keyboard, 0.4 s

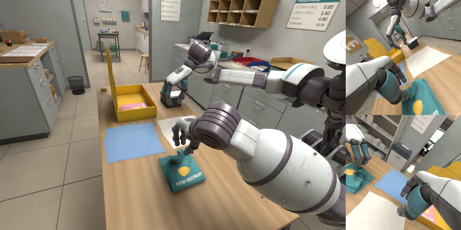R 33 347 714, -1 100 -1, -92 -1 -40, 31, tips 22 32 153, 30 84 155, 6 84 155. L 70 397 446, -8 98 16, 39 18 -90, 25, tips 21 -35 153, 30 -80 155, 6 -81 155. Base. Camera 525, 4 52 86, 100 -7 0

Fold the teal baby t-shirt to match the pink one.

L> d25 f7 s57 i1 j1
